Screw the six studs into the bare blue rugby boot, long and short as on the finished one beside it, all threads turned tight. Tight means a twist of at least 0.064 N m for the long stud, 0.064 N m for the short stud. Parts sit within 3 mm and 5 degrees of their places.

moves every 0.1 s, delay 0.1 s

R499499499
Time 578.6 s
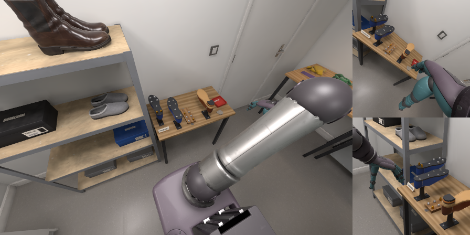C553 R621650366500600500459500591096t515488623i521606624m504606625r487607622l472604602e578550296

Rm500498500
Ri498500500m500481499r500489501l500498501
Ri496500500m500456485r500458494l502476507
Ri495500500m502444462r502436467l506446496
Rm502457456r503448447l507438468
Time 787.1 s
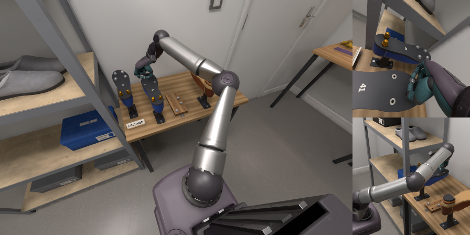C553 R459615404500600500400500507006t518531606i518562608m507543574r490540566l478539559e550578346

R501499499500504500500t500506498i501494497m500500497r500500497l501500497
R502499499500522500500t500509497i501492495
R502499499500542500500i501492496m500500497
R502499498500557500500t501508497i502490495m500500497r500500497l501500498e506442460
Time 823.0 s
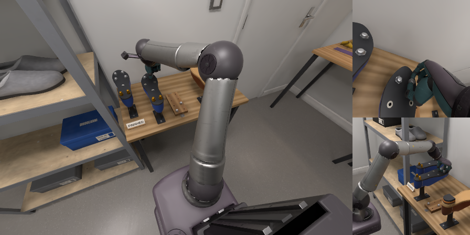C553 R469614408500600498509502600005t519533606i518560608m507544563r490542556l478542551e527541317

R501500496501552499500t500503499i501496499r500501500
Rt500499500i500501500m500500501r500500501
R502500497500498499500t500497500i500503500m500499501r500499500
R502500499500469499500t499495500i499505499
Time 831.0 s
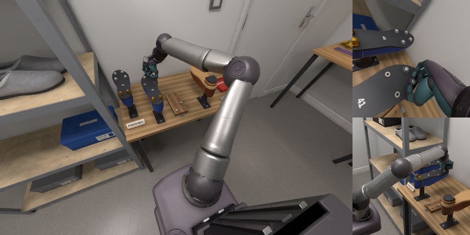C553 R468615408503600500414502550012t517528606i518566608m506544571r491540563l478539557e553559333

R501500499500469502500i500495500m500500503
R501500499500486501500t500498500i501495500
Ri501495500
Rt500499499i500498498
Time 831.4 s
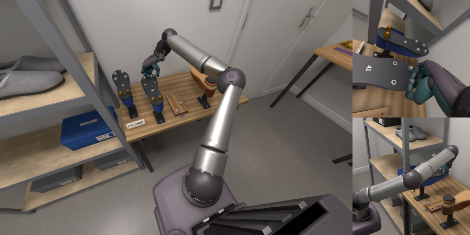C553 R468615408500600501400500508006t518532607i518562608m506543574r491540566l479539560e553573342

Rt501504498i501495497m500500498r499501498l500500498
Rt501508497i502493495m500500497r500500497l500500497
R501499499t501508497i502492496m500500497
R501499498500504500500t500508497i501490495m500500497r500500497l501500497
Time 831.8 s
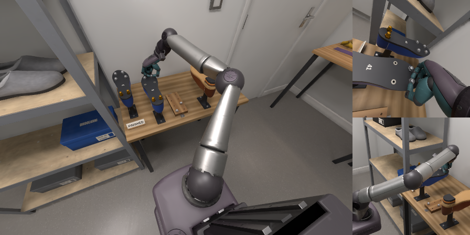C553 R468615408500600500400500505005t518532605i518561608m506543573r490540565l479539558e552574343

R501499498500523500500m500500497r500500497
R502500498500545500500m500500497l501501498
R502500498500562501500m500500497r500500497l500500498
R502501498500569501500m500500497l500500498e477430444
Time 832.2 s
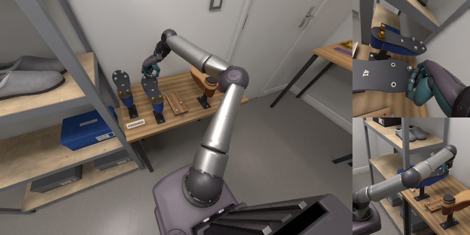C553 R468615408501600500401501517005t518533606i518561608m506543569r490540562l479539555e554568339

R502501497501570501500
R502501497501570501500m500500497r500501497l500501498e439442449
R502501497501569501500
R503500497502569501500
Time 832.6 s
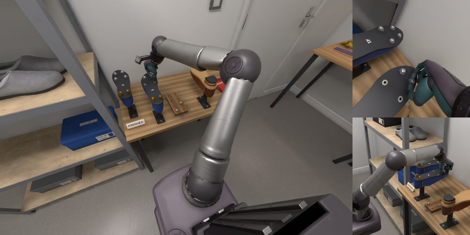C553 R468615408501600499447502585004t517533606i518561608m506544566r491540559l479540553e543547322

R502500497502571500500t501507497m500501498r499501499l500501499e438490487
R502499497502573500500
R502499497502562499500t500503499i501494498m500500499r500501500
R501499497502541499500t499500500i500499500m500499501r501499500l500499501
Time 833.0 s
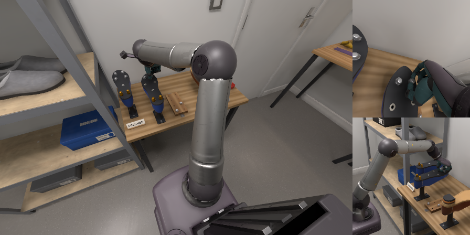C553 R469615408500600498511502599005t518533605i518561608m506544564r490541557l479541552e524541316

R501499498502509499500t499498501i500502500
R502500499501474500500t499495501i499505500
R502499500500449500500e540489488
R502499500500436500500t500497500
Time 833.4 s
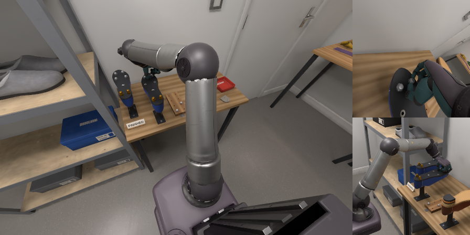C553 R469615407500600500542500591007t518531606i518563608m506543564r491540557l478540552e518542317

R500500500500432500500t500499499i500502500
R499500501501431500500e565518519
R499499501501431501500
R500498502501430502500
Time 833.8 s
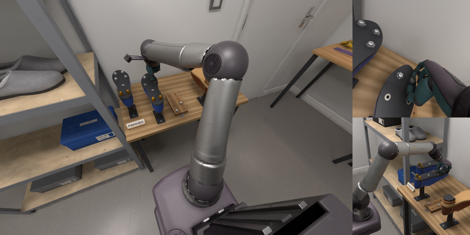C553 R469615408501600498482502598012t517528606i517566607m506543564r491540557l478540552e534542317

R500498502501429502500
R500498501500427502500e537577559
R500498501500430502500t500504501i500497501m500500510r499500509l501499507
R501499500500448502500i500496501
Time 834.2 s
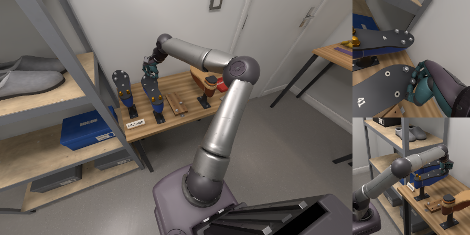C553 R468615408502600500413502549012t517528605i518566607m506543564r491540557l478540552e553560333

R501499499500469502500i500495500
Rt500498500i501495500l500500502
Ri501495500
Rt500499499i500498499
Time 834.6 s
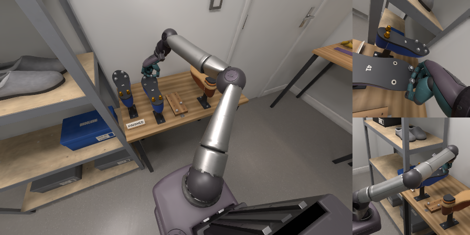C553 R468615408500600501400500506007t517531607i518562608m506543574r490540566l479539559e552573342

R501500499499503500500t501504498i501496497m500500498r500500498l500500499
R502500499500521500500t501509497i501493495m500500497r500500497l501500497
R502499499500541500500t501508497i502492495m500500497e511464470
R503499499500557500500t500508497i501491495m500500497r500500497
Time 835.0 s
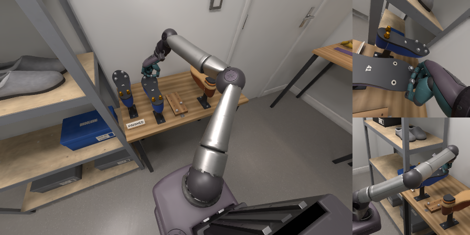C553 R468615408500600500401500511005t518532605i518560607m506543572r490540564l479539558e553572341

R503499498501564501500m500500497r500500497l501500497
R502500498501567501500i502490495m500500497
R502500497501568501500m500500497r500500497e443439447
R503500497501569501500m500500497r500501497l500500498
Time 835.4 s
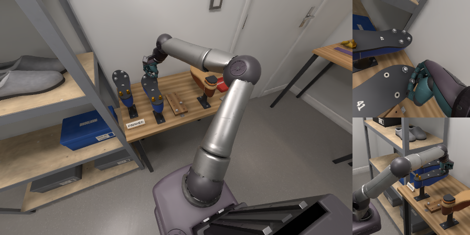C553 R468615408501600499421502562005t518533605i518561608m507543569r490540561l479539555e549553327

R503499497502569501500
R503499497502569501500m500500497r500501498l500501498e438485482
R502499497502569500500
R502499497502569500500
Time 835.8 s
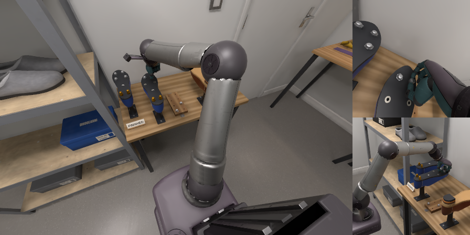C553 R469615408500600498484502599004t518533605i519561608m507543566r490541558l479539553e529540315

R501498497502566499500t500505498i501492497m500501499r500501499
R501498497502549499500t500502499i500497499m500500501r500501500
Rt500499500i500501500r500500501
Rt500497500i500504500r500499501
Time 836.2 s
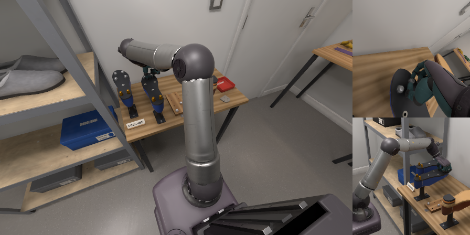C553 R469615407499600499560501580005t519533606i519561608m507544564r491542557l479540552e514544319

R502499498t499495501i500505499
hold
Rt499498500i499502500m500500503r500500502l500499502
Rt499499500m500500506r500498503l499500504
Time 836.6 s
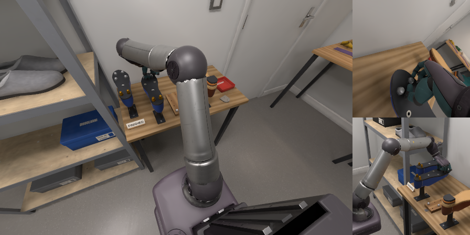C553 R469615407500600500568500574011t518529606i518566607m507543565r491541558l479540552e511545320

Rt500499500m500500506r499500506l500499505
R501499500500497500500m500500506l500500503
R501499500500480500500r500501503e517493495
R501499500500460500500r500500502l500500502
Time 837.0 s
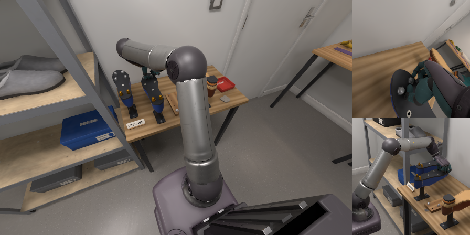C553 R469615407500600500567500574013t517527606i518566608m507543571r490540563l478539557e511545320

R502499500500445500500m500500501r500500502
R502499500500437500500
R501499500500435500500l501500501e552495494
R500500501500434500500
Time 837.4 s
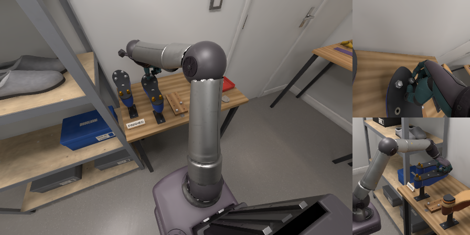C553 R469615408500600499523501597013t518527606i518566608m507543574r490540566l478539559e522540315

R500500501501434501500
R500499501501433501500e569536536
R500498501501433502500
R500498502500433502500
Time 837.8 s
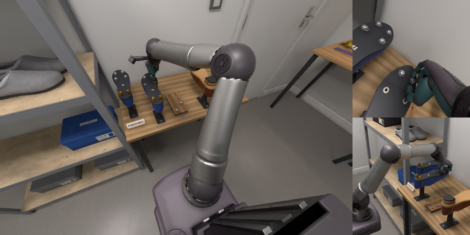C553 R468615408502600499452502588012t518527606i518566607m507543574r490540566l479539559e540544320

R501498501500434502500i500502501
R501498501500437502500t500505500i500496501
R502499500500454502500
R501500499500473502500i500495500
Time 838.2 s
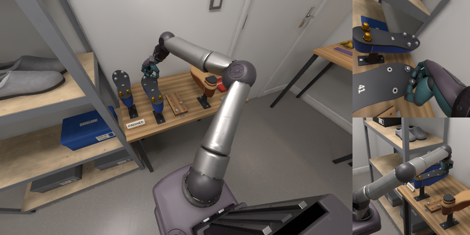C553 R468615408502600500406502534012t518528606i518566608m507543574r490540566l479539559e553564336

R501500498500488501500i501494500
R500499499t500497500i501494500
Rt500498500i500498499
R501500499500503500500t500502498i501496496m500500498r500500498l500500499e502502500
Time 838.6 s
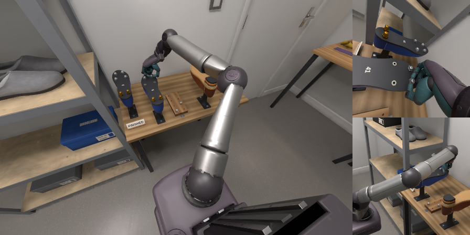C553 R468615408500600500401500511006t518532606i518561609m507543574r490540566l479539559e553571341

R502500499500523500500t501507497i502493495m500500497r500500497l500500497e508483485
R502499499500545500500t501508496i502492495m500500497
R502499498500562500500t501508497i502490496m500500497r500500497
R502500497501569500500m500500497r500500497l501501498
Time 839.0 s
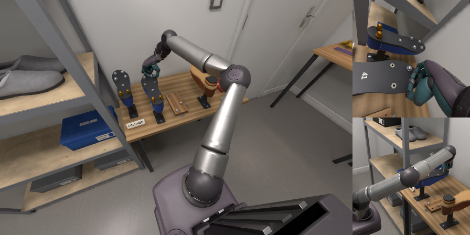C553 R468615408501600500404501529005t518532605i519560607m507543571r490540563l479539557e554566337

R502500497501571501500m500500497l501501498e448433443
R503500497501570501500m500500497r500500497l501501498
R503500497502570501500m500500497l500500498
R502499497502571501500m500500497r500501497l500500498e433479476
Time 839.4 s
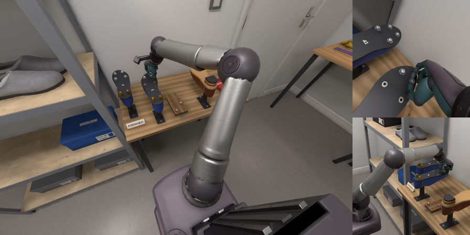C553 R468615408501600498451502587004t517533606i520560608m507543568r490540560l479540554e541545321

R502499496502573500500
R502499496502575500500t501507497m500501498l500500498
R501499496502562499500t500503499i500495498m500500499l500500499
R501499497502540499500t499500500i500501500m500500501r500499501l500500501
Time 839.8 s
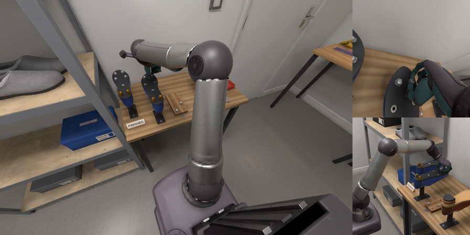C553 R469615408499600498527502596004t518533606i520561608m507544565r490541558l479540552e521541316

R501499498502505499500t499497501i500502500e497501502
R502499499501471500500t499495501i500504500
R502499500500447500500t500495501i500504500
R501499500500435500500t500497499
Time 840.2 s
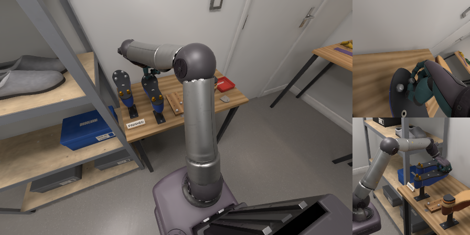C553 R469615407500600500546500589008t517530607i520563608m507544565r490540559l478540553e517542317

R500499501500432500500t500499499e556501501
R500500501501433501500i500502500
R500500501501433501500e569530530
R500499501501432502500
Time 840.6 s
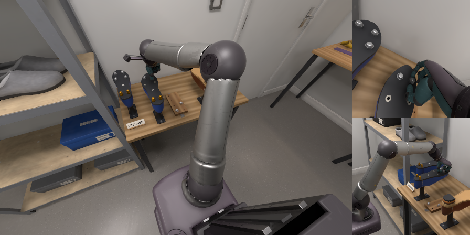C553 R469615408501600498476502597012t517528606i520565607m507544565r490540559l478540553e533541316

R500498502501430502500
R501497502500428502500i500501502
R501498501500429502500t500505500i498497501m500500509r500500507l500499506e519575558
R501499500500446502500i498496501
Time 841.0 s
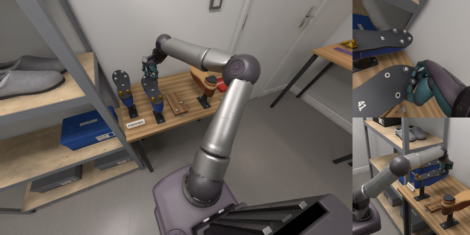C553 R468615408502600500416502553013t517528606i520567607m507544565r490540559l478540553e551557331

R501500499500466502500t500504501i499495500
Rt500497501i500495500
Ri501494499
Rt500498500i500499499
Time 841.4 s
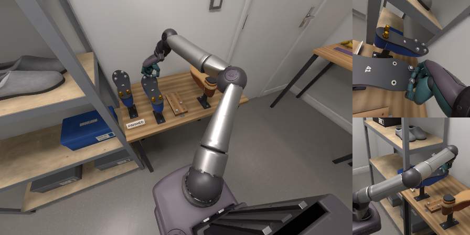C553 R468615408500600500400500508007t517531607i518562608m507543574r490540566l478539559e552571342

R501500499500499500500t500503498i500497497m500500499r500500499
Rt500508497i501494496m500500497r500500497l501500497
Rt501509496i502491495
R501499499500503500500m500500497r500500497
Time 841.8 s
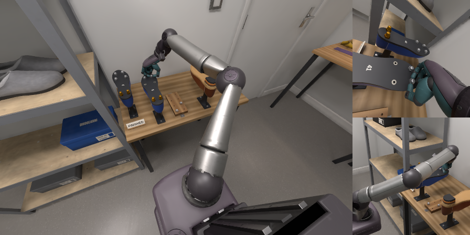C553 R468615408500600500400500506006t517532605i518561607m507544573r490540565l478539559e552572342

R501499499500521500500t501507497i502490495m500500497r500500497l501501498
R501499499500541500500m500500497l501501498
R502499499500557500500m500500497r500500497l500501498
R502499498500564501500m500500497r500500497l500500498e480435448
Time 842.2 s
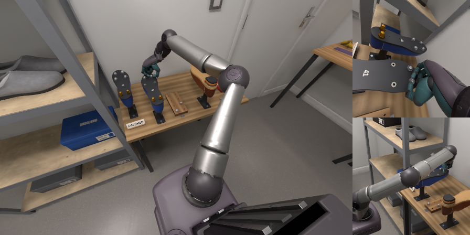C553 R468615408501600500403501524005t518533605i518561608m507544569r490540561l479540555e554567338

R502500498501567501500m500500497l500500498
R502500497501567501500
R502500497501568501500m500500497r499501498l500501498e433456455
R503499497502568501500
